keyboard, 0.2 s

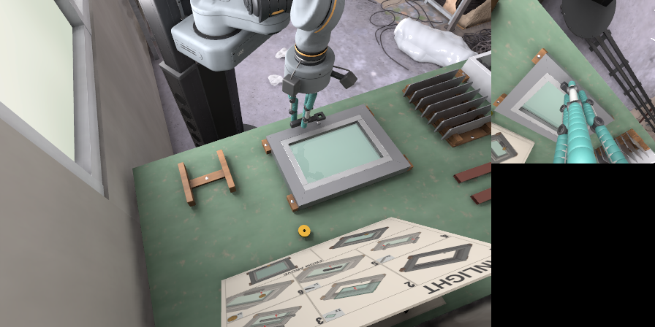R 98 587 473, 0 100 0, -32 0 95, 22. Base. Camera 661, -7 86 50, 100 9 0

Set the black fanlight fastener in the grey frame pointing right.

> a1 f9 x11
